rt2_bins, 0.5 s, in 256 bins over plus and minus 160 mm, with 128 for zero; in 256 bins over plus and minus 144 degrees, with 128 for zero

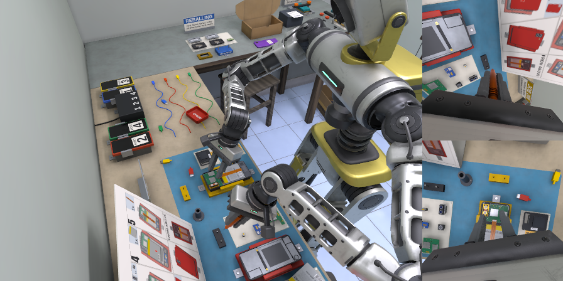R 416 -26 878, 35 12 -93, 48 -88 7, 30. L 415 195 934, 44 -12 -89, 84 -29 45, 14. Base. Camera 523 553 1615, -12 -69 -71, -98 20 -3

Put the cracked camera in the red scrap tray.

0 134 145 112 132 126 113 186 128 128 128 128 128 128 255 128 128 128
